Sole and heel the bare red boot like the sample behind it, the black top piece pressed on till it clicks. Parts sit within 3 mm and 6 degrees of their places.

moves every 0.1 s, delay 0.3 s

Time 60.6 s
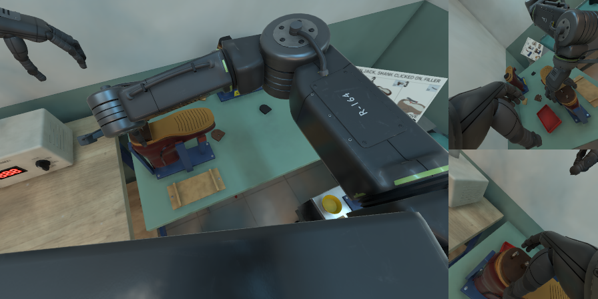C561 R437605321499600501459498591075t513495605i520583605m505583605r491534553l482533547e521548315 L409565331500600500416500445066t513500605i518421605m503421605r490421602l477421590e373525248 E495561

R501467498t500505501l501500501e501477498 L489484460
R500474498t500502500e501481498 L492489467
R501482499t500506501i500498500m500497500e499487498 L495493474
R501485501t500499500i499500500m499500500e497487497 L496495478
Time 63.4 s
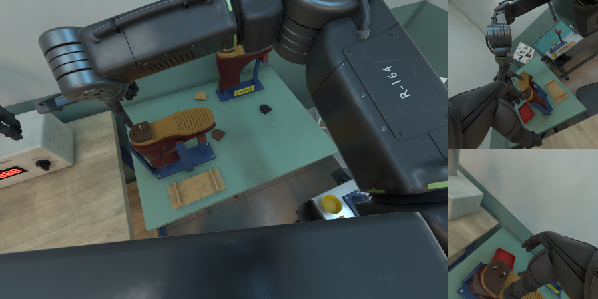C561 R437584321499600501459499591074t513496604i520583606m505583605r492534555l482533550e522529312 L399565285500600500416500445066t513500605i518421605m503421605r490421602l477421590e376528201 E495561

B501498508
B503495519
B505493531
B506491542
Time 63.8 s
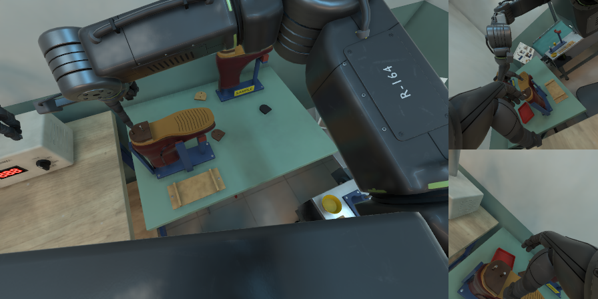C561 R437584321499600501459499591074t513496604i520583606m505583605r492534555l482533550e522529312 L399565285500600500416500445066t513500605i518421605m503421605r490421602l477421590e376528201 E495561

B508489551
B509487560
B511485567
B511484572
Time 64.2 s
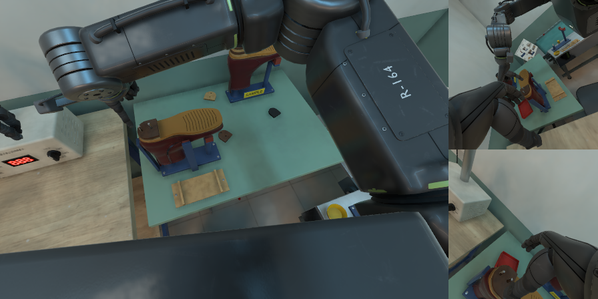C561 R437584321499600501459499591074t513496604i520583606m505583605r492534555l482533550e522529312 L400565285500600500416500445066t513500605i518421605m503421605r490421602l477421590e376528201 E495561

B512484576
B512484578
B513483578
B512483576
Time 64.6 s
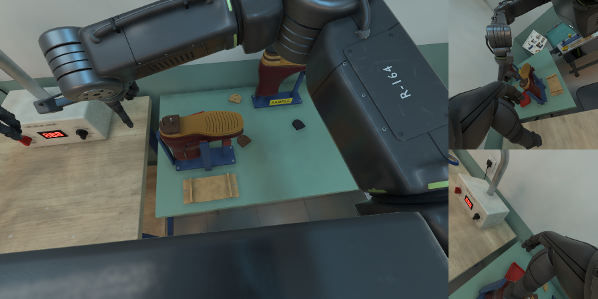C561 R437584321499600501459499591074t513496604i520583606m505583605r492534555l482533550e522529312 L399565285500600500416500445066t513500605i518421605m503421605r490421602l477421590e376528201 E495561

B511484572
B510486567
B510487561
B509488553
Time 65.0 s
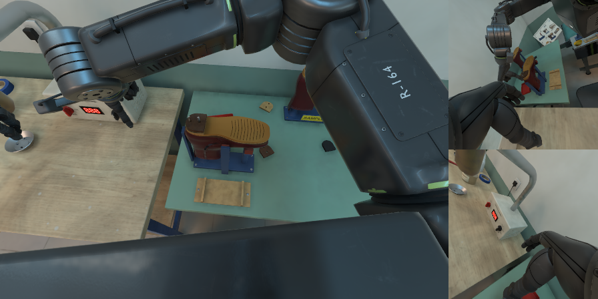C561 R437584321499600501459499591074t513496604i520583606m505583605r492534555l482533550e522529312 L399565285500600500416500445066t513500605i518421605m503421605r490421602l477421590e376528201 E495561

B507490543
B505493532
B503496521
B501498510
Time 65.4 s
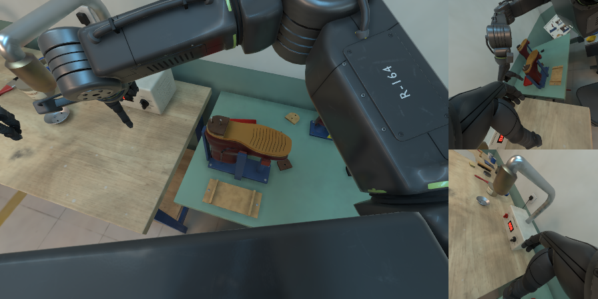C561 R437584321499600501459499591074t513496604i520583606m505583605r492534555l482533550e522529312 L399565285500600500416500445066t513500605i518421605m503421605r490421602l477421590e376528201 E495561

hold
hold
hold
R507501503500501500500t500502500i500499500m500498500
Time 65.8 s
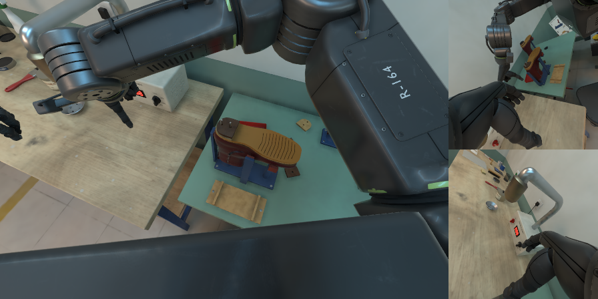C561 R437584321499600501459499591074t513496604i520583606m505583605r492534555l482533550e522529312 L399565285500600500416500445066t513500605i518421605m503421605r490421602l477421590e376528201 E495561

R513503508500503500500i500499500m500499500
R524507516500506500500t500509501i500497500m500496500r500500499l500500499
R535511525500509500500t500502500i500497500r500500501l500500501e526502508
R549516534500513500500t500507501m500496500r500500499l500499500e533489505
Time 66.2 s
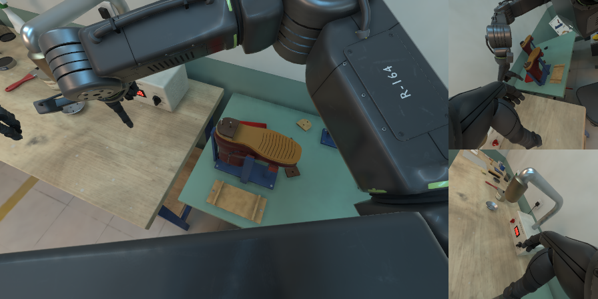C561 R438584321499600501459499591073t513497604i520582606m505582605r492534555l482533550e523530313 L399565285500600500416500445066t513500605i518421605m503421605r490421602l477421590e376528201 E495561

R559519542500516500500t500498500m500499500r500500501l500500501e537482502
R566521546500517500500e541485502
R569522547500517500500
R570523546500517500500
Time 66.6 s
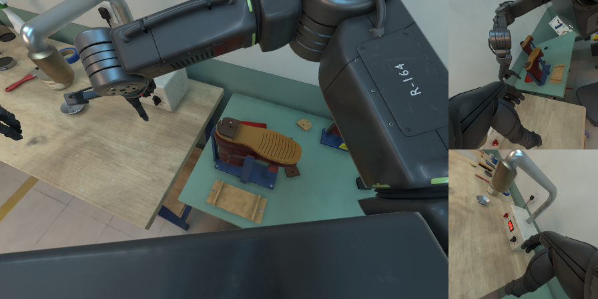C561 R447587328499600501467499594065t513501605i520579606m505579605r492534555l482533550e530529315 L399565285500600500416500445066t513500605i518421605m503421605r490421602l477421590e376528201 E495561

R571525545500516499500
R572528542500515499500e544515503
R573530538500514499500e545514500
R574533532500514499500e544516498
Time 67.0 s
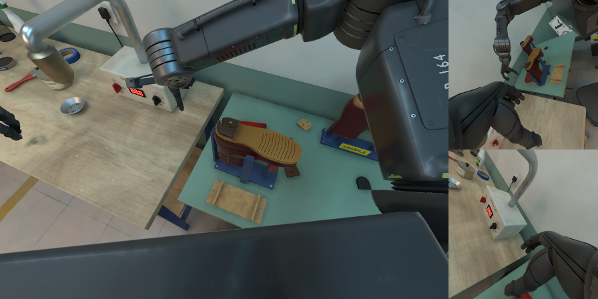C561 R470595345499600501487499599066t513500605i520579606m505579605r492534556l482533550e548528317 L399565285500600500416500445066t513500605i518421605m503421605r490421602l477421590e376528201 E495561

R575535527500515499500
R576537522500516499500
R577539518500517500500
R577540515501518500500
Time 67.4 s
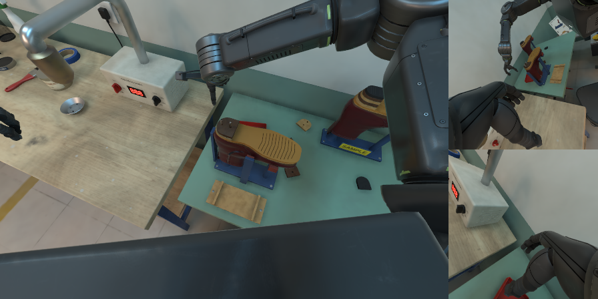C561 R489604357500600501501499600066t513500605i520579606m505579605r492534556l482533550e559532317 L399565285500600500416500445066t513500605i518421605m503421605r490421602l477421590e376528201 E495561

R577542513501519500500
R577542511501520499500e533525489
R577543510500521499500e528523489
R576542510500522499500e528528488
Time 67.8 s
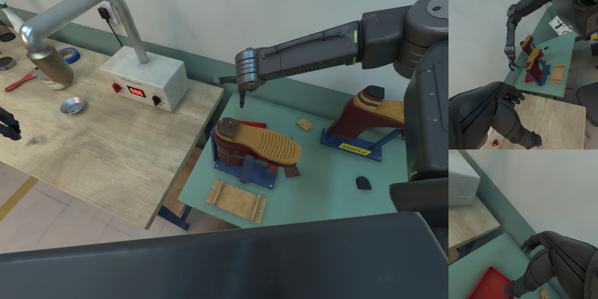C561 R516617365500600501521499598066t513500605i520579606m505579605r492534556l482533550e576541314 L399565285500600500416500445066t513500605i518421605m503421605r490421602l477421590e376528201 E495561

R576542510500522500500e526533486
R577542509501522500500e523530486
R577542509501522500500
R576542508501522499500
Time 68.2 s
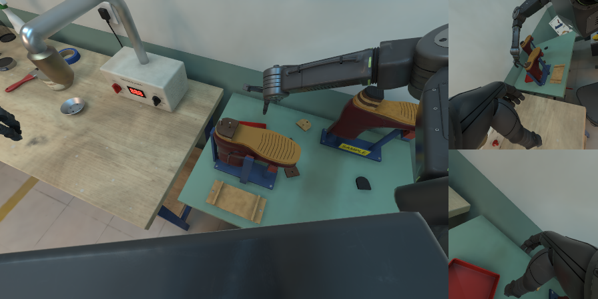C561 R537630368501600501540499592066t513500605i520579606m505579605r492534556l482533550e583547311 L399565285500600500416500445066t513500605i518421605m503421605r490421602l477421590e376528201 E495561

R573541507501522499500
R563535506501519499500
R550527505501515500500e499518498
R535518503501510500500
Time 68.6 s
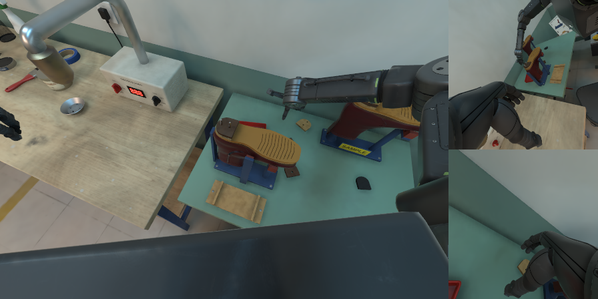C561 R561643372500600501561499579066t513500605i520579606m505579605r492534556l482533550e589557307 L399565285500600500416500445066t513500605i518421605m503421605r490421602l477421590e376528201 E495561

R522512502501507500500
R515508501
R511506500500504500500
R508503500
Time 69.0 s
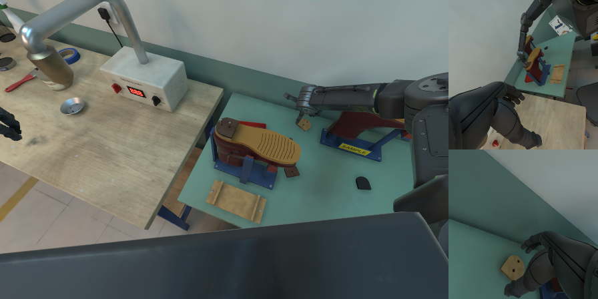C561 R579654374501600501575499566066t513500605i520579606m505579605r492534556l482533550e590564306 L399565285500600500416500445066t513500605i518421605m503421605r490421602l477421590e376528201 E495561

hold
hold
hold
hold
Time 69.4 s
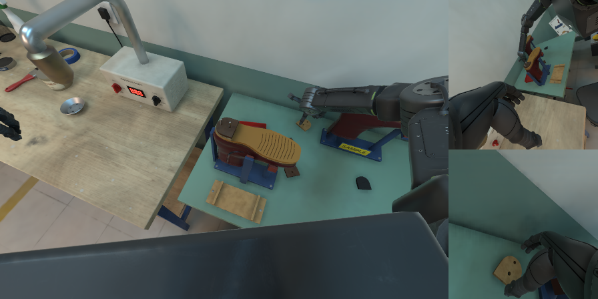C561 R582656375501600501578499563066t513500605i520579606m505579605r492534556l482533550e590565306 L399565285500600500416500445066t513500605i518421605m503421605r490421602l477421590e376528201 E495561

hold
hold
R499500499
R498500499
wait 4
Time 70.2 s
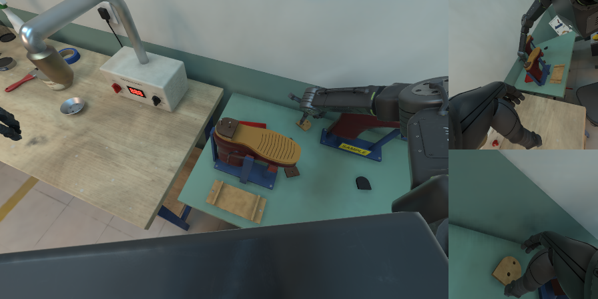C561 R583656375501600501578499563066t513500605i520579606m505579605r492534556l482533550e589565306 L399565285500600500416500445066t513500605i518421605m503421605r490421602l477421590e376528201 E495561

R502507498
R503515498500500499500
R503522497
R502524498
R502520498501500500500
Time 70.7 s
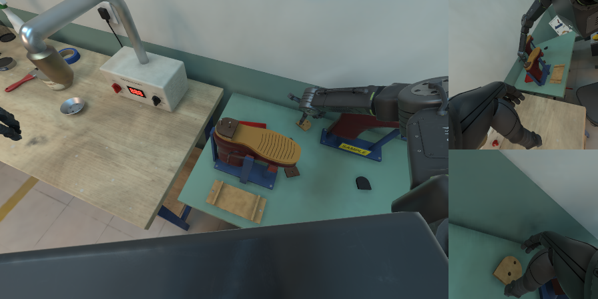C561 R582656375501600501578499563066t513500605i520579606m505579605r492534556l482533550e589566306 L399565285500600500416500445066t513500605i518421605m503421605r490421602l477421590e376528201 E495561

R501515498
hold
hold
hold
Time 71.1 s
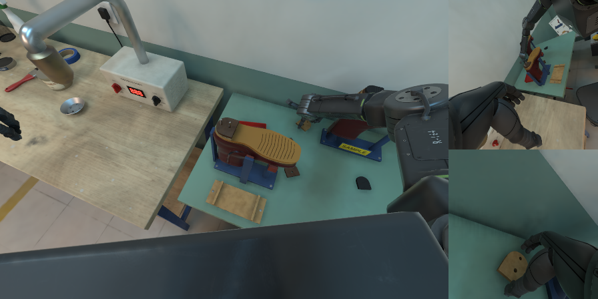C561 R583664374502600501578498563066t513500605i520579606m505579605r492534556l482533550e586571306 L399565285500600500416500445066t513500605i518421605m503421605r490421602l477421590e376528201 E495561

Rt500500499
hold
hold
R501501499t500503500i500498500m500497500
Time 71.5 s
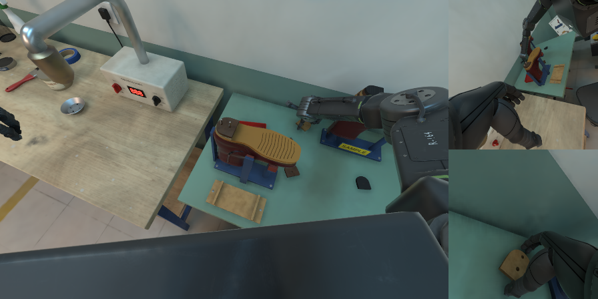C561 R583665375501600501578498563066t513500605i520579606m505579605r492534556l482533550e586572307 L399565285500600500416500445066t513500605i518421605m503421605r490421602l477421590e376528202 E495561

R501499499t500507500i500496499m500495500
Rt500508501i500496500
R501499499i500495500m500495500
Rt500507500i500494500m500495500
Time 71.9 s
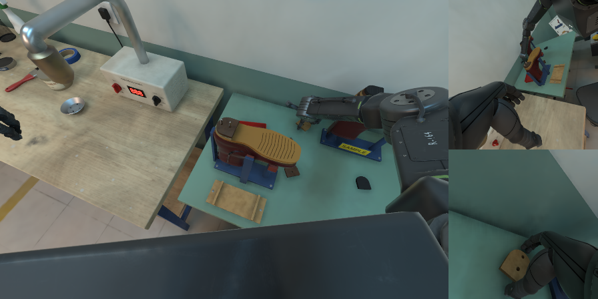C561 R583665375501600501578498563064t513500604i520577605m505577605r492534556l482533550e586572306 L399565285500600500416500445066t513500605i518421605m503421605r490421602l477421590e376528202 E495561

Rt500505500m500495500
Rt500504500i500495500m500495500
Rt500499500i500499500m500495500
Rt500507500i500497500m500498500r500500499l500500499
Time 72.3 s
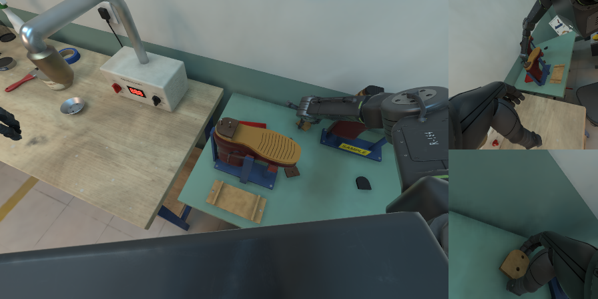C561 R583665375501600501578498563052t513507604i520571605m505572605r492534556l482533550e586571306 L399565285500600500416500445066t513500605i518421605m503421605r490421602l477421590e376528201 E495561

Rt500515499i500494500m500496499r500500497l500500498
Rt501522497i499491499m500494498l501500498
Rt501520497m500493498l501500498
Rt501520497i499489499m500490498r500500498l501500498
Rr500500498
R500494499t501519498r500500498l500500498
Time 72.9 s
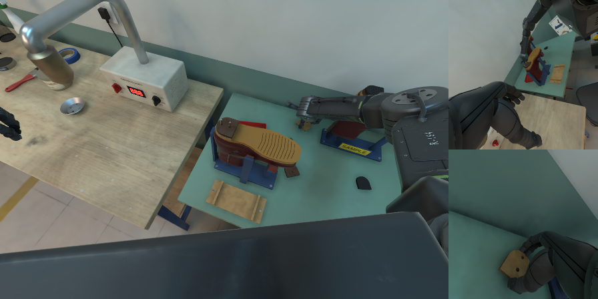C561 R583665374501600501578498563048t513509604i520569605m505570605r492534554l482533549e586571306 L399565285500600500416500445066t513500605i518421605m503421605r490421602l477421590e376528201 E495561

R500483499500499500500r500500498l500500498
R492467501500493500500
R480452503500484500500i499490499r500500498l500500498
R466442503499473500500e520463494
R455437502499465500500e519461493
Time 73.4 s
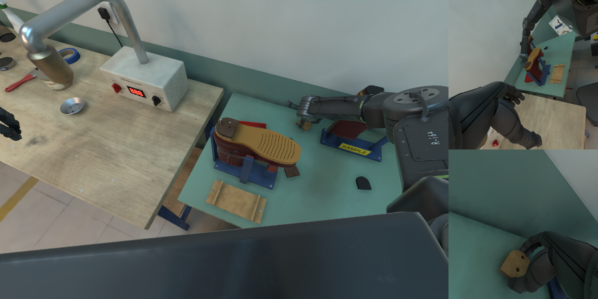C561 R583663374502600501578498563048t512509605i520569605m505569605r492534551l482533546e587570306 L399565285500600500416500445066t513500605i518421605m503421605r490421602l477421590e376528201 E495561

R448435499499460500500t502520497r500501498l500501499e517461492
R444435495499459500500e516463490
R442435490499459501500e512463490
R441436485499460501500
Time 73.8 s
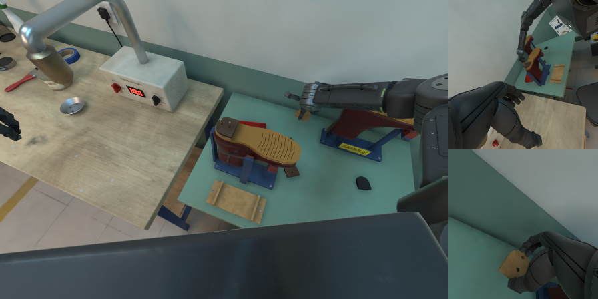C561 R572644376502600501556498582048t512509605i520569605m505569605r492534549l482533544e595556303 L399565285500600500416500445066t513500605i518421605m503421605r490421602l477421590e376528201 E495561

R441437480500461501500
R441439476500463501500
R441441472499464501500e503470493
R441443468499464501500e498469496
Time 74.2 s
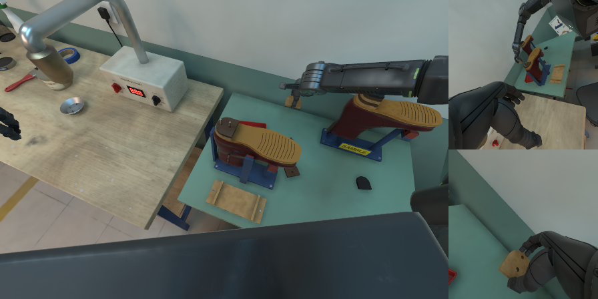C561 R554624373501600501516499599047t513509605i520569605m505569605r492534548l482534543e599545300 L399564285500600500416500445066t513500605i518421605m503421605r490421602l477421590e376528201 E495561

R440445464499464500500
R440449461500463500500
R438456457499461500500
R437464453499458501500
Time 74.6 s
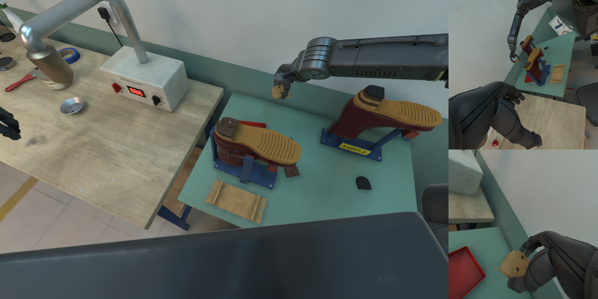C561 R538608365500600501481499598047t513509605i520569605m505569605r492534548l482534543e599539298 L399565285500600500416500445066t513500605i518421605m503421605r490421602l477421590e376528201 E495561

R439476452499456501500e484486509
R442488453500455501500e481492513
R451499458500459501500e482498514
R460505465500466502500e483503514
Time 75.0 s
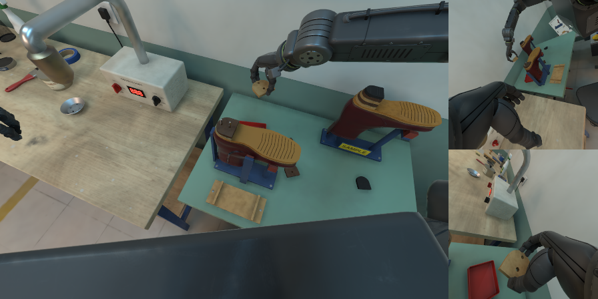C561 R519593353501600501443499582047t513509605i520569605m505569605r492534548l482534543e597531299 L399565285500600500416500445066t513500605i518421605m503421605r490421602l477421590e376528201 E495561

R471507473499474502500
R481506482499483501500
R490504488499489501500
R496502494
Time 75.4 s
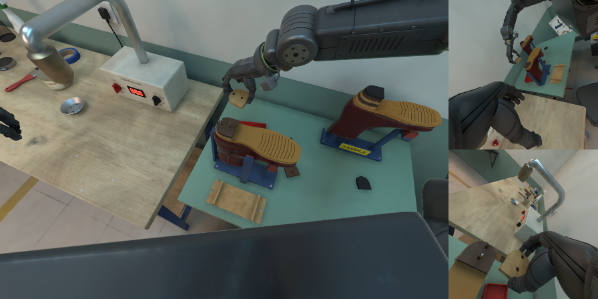C561 R502591339500600502413499549048t513509605i520569605m505569605r492534548l482534543e591529303 L399565285500600500416500445066t513500605i518421605m503421605r490421602l477421590e376528201 E495561

hold
R500500498
hold
hold
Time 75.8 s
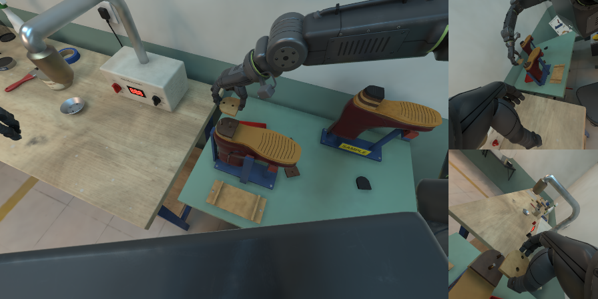C561 R497593335499600501406499535048t513509605i520569605m505569605r492534548l482534543e589530305 L399565285500600500416500445066t513500605i518421605m503421605r490421602l477421590e376528201 E495561

hold
hold
hold
R502500499
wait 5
R499501489
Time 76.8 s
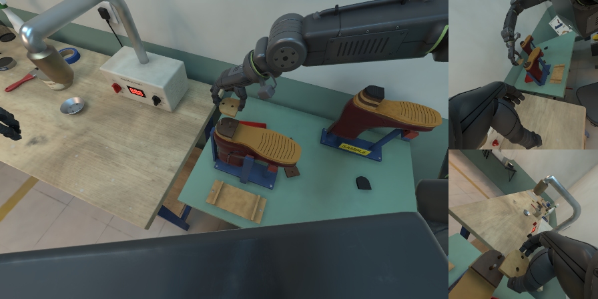C561 R497593334498600500406498535048t513509605i520569605m505569605r492534548l482534543e589531305 L399565285500600500416500445066t513500605i518421605m503421605r490421602l477421590e376528201 E495561

R497504480
R497506475
R497507477
R498508484
R499510491
R500512495
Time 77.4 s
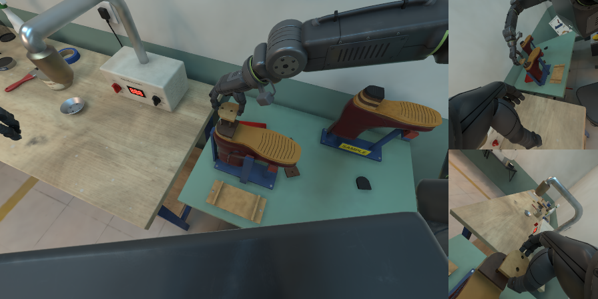C561 R496594330499600501406498535047t513509605i520569605m505569605r492534548l482534543e589531305 L399565285500600500416500445066t513500605i518421605m503421605r490421602l477421590e376528201 E495561

R501513498
R501510498
hold
hold
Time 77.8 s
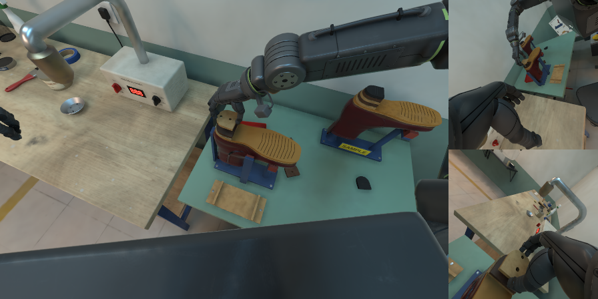C561 R496598326499600500406498535048t513509605i520569605m505569605r492534548l482534543e589532305 L399565285500600500416500445066t513500605i518421605m503421605r490421602l477421590e376528201 E495561

hold
R501500499
Rt500520497m500492499r500501499l500501499
R501500499
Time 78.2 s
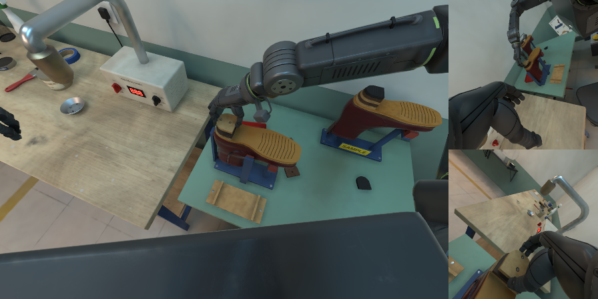C561 R496600326498600500406498535047t513509605i520569605m505569605r492534548l482534543e588533306 L399565285500600500416500445066t513500605i518421605m503421605r490421602l477421590e376528201 E495561

R501504499e498499501
R501508499t501515498i499492499m500493499
R501509499t501505500i500497500m500498500
R501507499t501499500i500501500m500501500
Rt501499500i500501500
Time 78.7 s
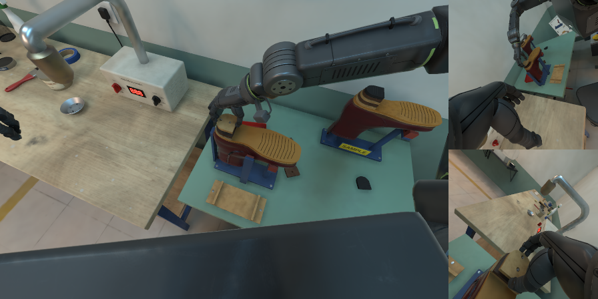C561 R496600326499600500406499535048t512509605i520569605m505569605r492535547l482535543e588533306 L399565285500600500416500445066t513500605i518421605m503421605r490421602l477421590e376528201 E495561

Rt500499500i500502500m500502500
Rt500498500i500502500m500502500
R501500499t500495500i500506500m500506500r500500501l500500501
Rt500493500i500508500m500507500r500499503l500499503
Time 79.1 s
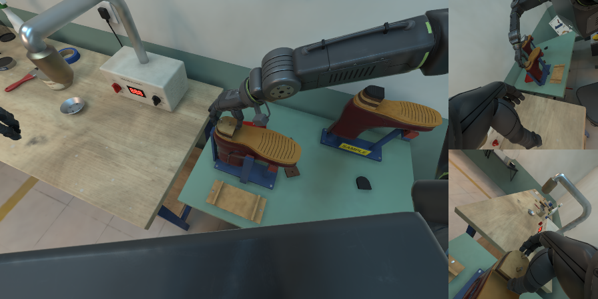C561 R496603326498600500406498535052t512506605i520571605m505571605r492535547l482535543e588534306 L399565285500600500416500445066t513500605i518421605m503421605r490421602l477421590e376528201 E495561

Rm500506500r500499506l501497504
Rl501498504
R501498499t500498500i500502500m500503500l500500502
R501490499t500498500i500502500r500500502l500500501
R502479499l500500501
